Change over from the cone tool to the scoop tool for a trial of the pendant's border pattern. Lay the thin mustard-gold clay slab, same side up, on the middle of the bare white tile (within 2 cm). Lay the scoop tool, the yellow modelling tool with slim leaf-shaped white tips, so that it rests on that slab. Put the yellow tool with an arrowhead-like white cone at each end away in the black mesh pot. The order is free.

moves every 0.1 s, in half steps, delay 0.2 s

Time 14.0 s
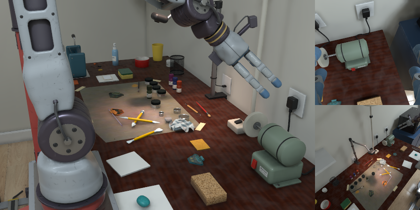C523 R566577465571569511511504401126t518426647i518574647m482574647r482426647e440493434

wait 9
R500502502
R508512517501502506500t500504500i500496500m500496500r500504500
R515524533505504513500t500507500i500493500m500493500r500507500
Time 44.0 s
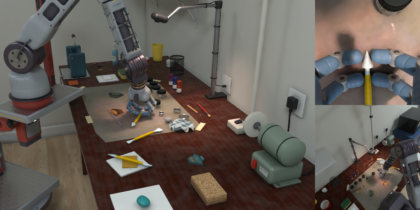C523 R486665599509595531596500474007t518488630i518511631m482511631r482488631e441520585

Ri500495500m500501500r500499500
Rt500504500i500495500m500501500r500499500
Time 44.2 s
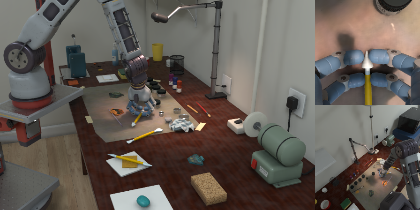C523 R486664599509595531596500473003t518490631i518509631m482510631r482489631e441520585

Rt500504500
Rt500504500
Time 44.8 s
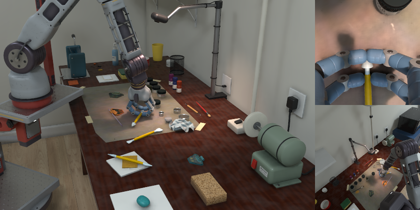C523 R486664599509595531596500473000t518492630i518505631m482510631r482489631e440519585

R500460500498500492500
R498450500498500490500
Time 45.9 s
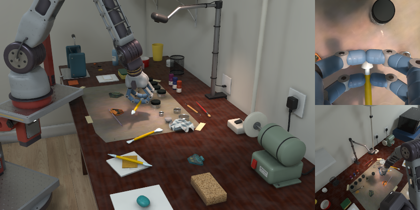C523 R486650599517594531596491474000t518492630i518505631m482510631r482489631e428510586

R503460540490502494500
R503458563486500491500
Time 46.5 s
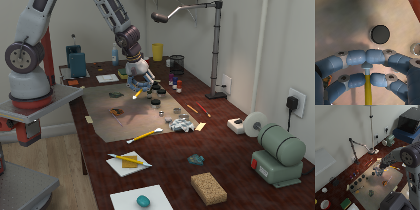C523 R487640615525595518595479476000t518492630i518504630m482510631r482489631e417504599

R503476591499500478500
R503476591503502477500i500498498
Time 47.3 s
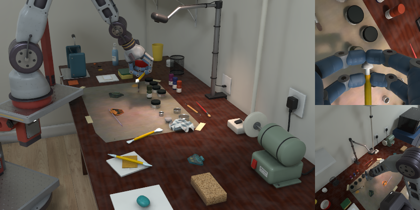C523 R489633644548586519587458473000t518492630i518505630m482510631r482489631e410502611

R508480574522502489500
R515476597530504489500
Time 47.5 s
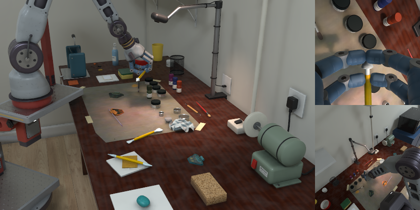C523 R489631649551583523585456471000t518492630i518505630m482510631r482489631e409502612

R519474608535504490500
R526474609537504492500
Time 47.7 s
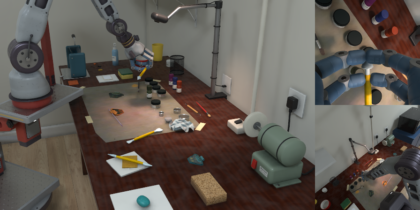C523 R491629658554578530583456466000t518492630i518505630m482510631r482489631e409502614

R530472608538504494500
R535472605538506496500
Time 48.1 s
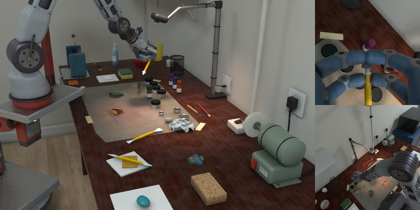C523 R497622681559566547580463452000t518492630i518505630m482510631r482489631e413506621

R549472602533508499500
R552472599531508500500
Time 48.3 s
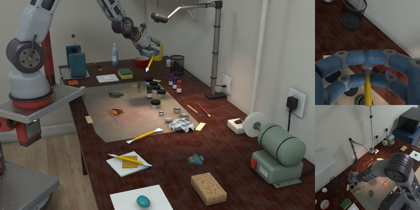C523 R502619692560560553578469446000t518492630i518505630m482510631r482489631e416508625

R556472598529510500500
R556472596529510500500
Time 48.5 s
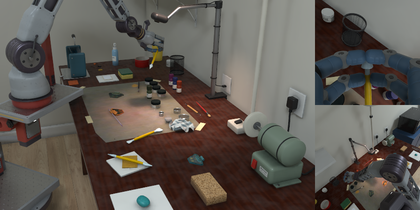C523 R507616702562554557577475441000t518492630i518505630m482510631r482489631e419511630

R556474596529510500500
R558474596529510500500
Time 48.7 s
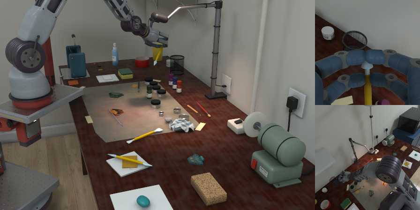C523 R513613712564548560574481436000t518492630i518505630m482510631r482489631e422515634

R558474596531510500500
R552476587529510500500
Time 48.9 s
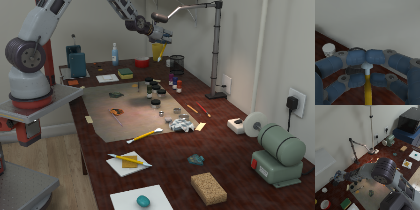C523 R519610722566542562572488432000t518492630i518505630m482510631r482489631e425520639

R542482569522508499500
R528486545516504499500
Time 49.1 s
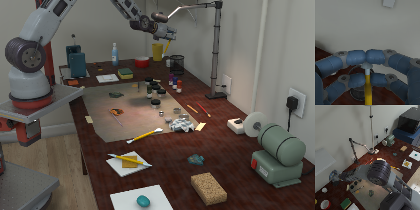C523 R524608732568536564570495429000t518492630i518505630m482510631r482489631e427525644

R513494522
hold
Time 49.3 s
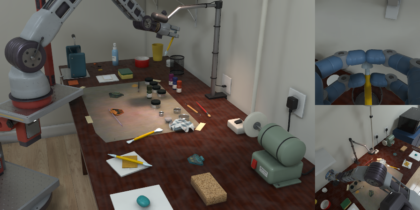C523 R527606737569532565569499427000t518492630i518505630m482510631r482489631e429528647

R500498500
hold
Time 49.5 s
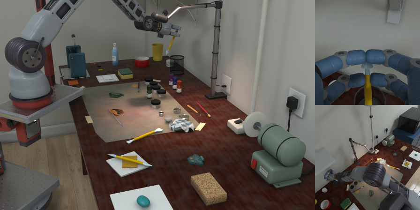C523 R528606738569531565569500427000t518492630i518505630m482510631r482489631e429528647

hold
R517498515505500495500
R535494531510500490500
R553496548515500484500
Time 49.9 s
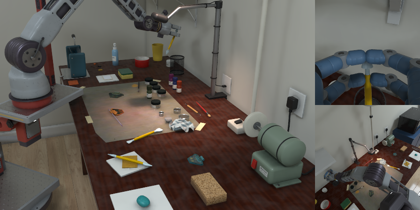C523 R528605738569531565569500427000t518492630i518505630m482510631r482489631e430529648

R556500551519500482500
R541534536513500485500
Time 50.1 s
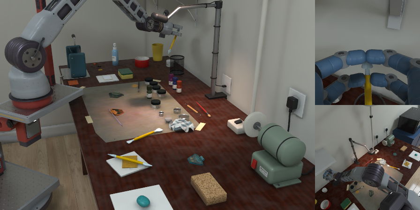C523 R531605741570527566569500427000t518492630i518505630m482510631r482489631e432532649

R515562513508500490500
R497582497
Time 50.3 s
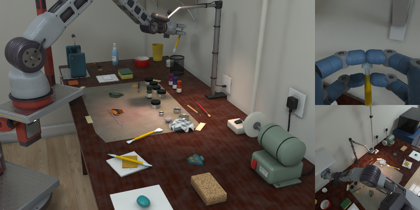C523 R539605747572516568569500427000t518492630i518505630m482510631r482489631e437542654

R490586490
R487582488502500500500
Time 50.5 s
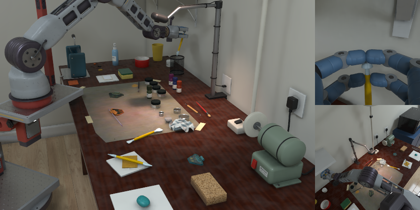C523 R539612748572513568569500427000t518492630i518505630m482510631r482489631e439547656

R489574488
R492558492
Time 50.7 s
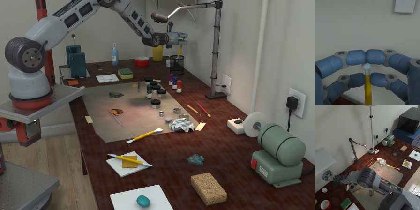C523 R538621747572513568569500427000t518492630i518505630m482510631r482489631e441551657

R495538495
R498518498
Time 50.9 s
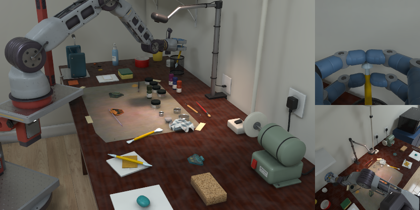C523 R537628746572512568569500427000t518492630i518505630m482510631r482489631e442555658

hold
hold
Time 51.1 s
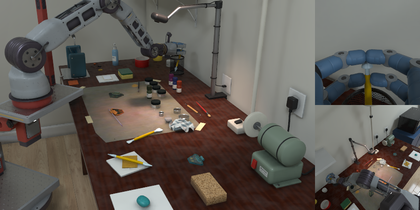C523 R537631745572512568569500427000t518492630i518505630m482510631r482489631e443556659

hold
R500502500t500498502i500501502m500499501r500501501
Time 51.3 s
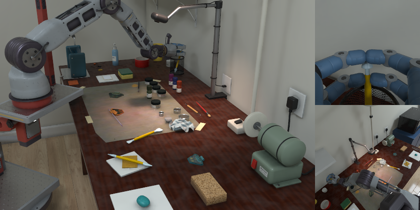C523 R537632745572512568569500427000t518492630i518505630m482510631r482489631e443556659

R500506500t500483512i500516510m500513509r500487509
Rt500463516i500537515m500531514r500469514
Rt500458513i500544513m500538513r500463513
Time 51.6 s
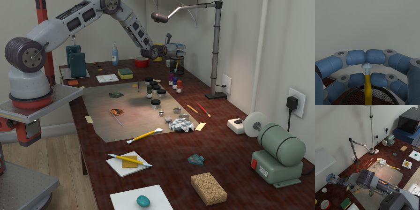C523 R537632745572512568569500427003t518488633i518507633m482512633r482488633e443557659

Rt500469506i500535507m500530507r500471507
R498498498i500521502m500520502r500481502
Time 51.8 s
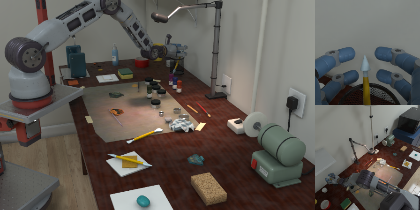C523 R537632745572512568569500427057t518460646i518534645m482534644r482465644e443557659

R495498495t500496500r500490501
R490496492
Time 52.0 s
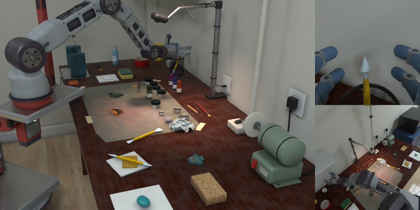C523 R537632745572512568569500427088t518446647i518551646m482549646r482451646e443557659

R482490483i500501500
R469484472498500502500
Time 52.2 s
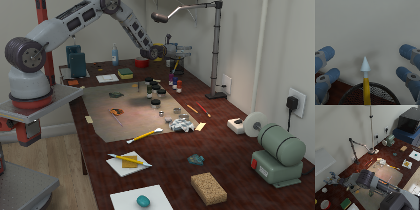C523 R536632744572512568569500427092t518446647i518554647m482553646r482446647e443556659

R456474458493500506500
R446464448488500511500
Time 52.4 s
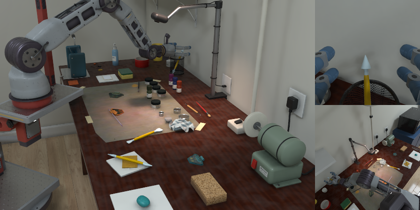C523 R533630742572513568569500427092t518446647i518554647m482554646r482446647e441552658

R438456442483500518500
R435452438477500525500
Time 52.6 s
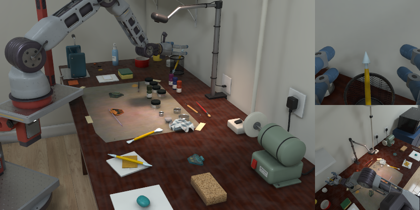C523 R527627737572518568569500427092t518446646i518554647m482554646r482446647e438544654

R438450440473500528500
R441452443473500528500
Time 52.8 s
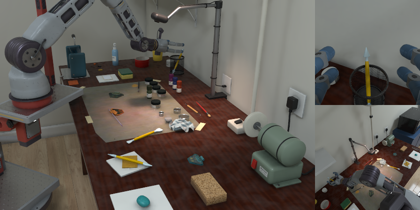C523 R521623730570528566569500427092t518446646i518554647m482554646r482446647e432533649

R451462453478500523500
R464472467483500516500
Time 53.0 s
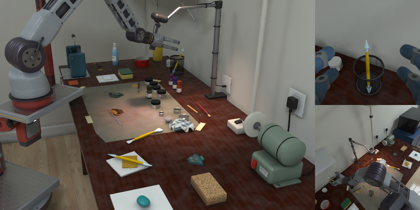C523 R514618724567540563569500427092t518446646i518554647m482554646r482446647e426523643

R482488481
R492494493497500505500
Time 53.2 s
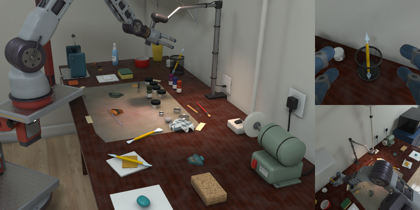C523 R510615720564548560569500427092t518446646i518554647m482554646r482446647e421518639

hold
hold
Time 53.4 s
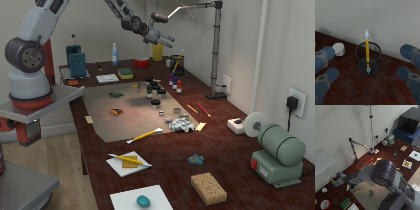C523 R509615720563550560569500427092t518446646i518554647m482554646r482446647e420517638

hold
hold
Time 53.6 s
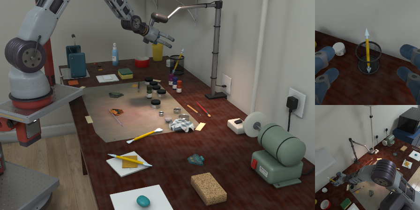C523 R509615720563550560569500427092t518446646i518554647m482554646r482446647e420517638

hold
hold
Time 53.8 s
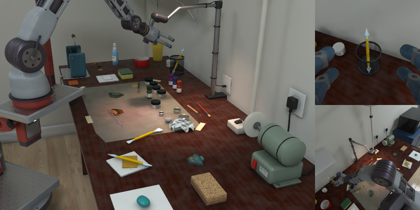C523 R509615720563550559569500427092t518446646i518554647m482554646r482446647e420517638

hold
hold
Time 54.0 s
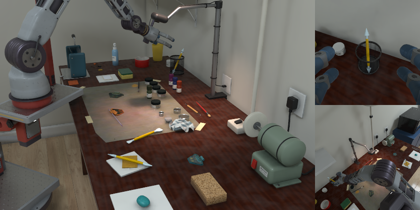C523 R509615720563550559569500427092t518446646i518554647m482554646r482446647e420517638

hold
hold
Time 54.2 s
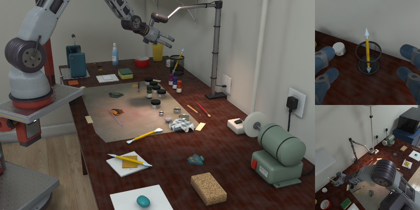C523 R509615720563550559569500427092t518446646i518554647m482554646r482446647e420517638

done
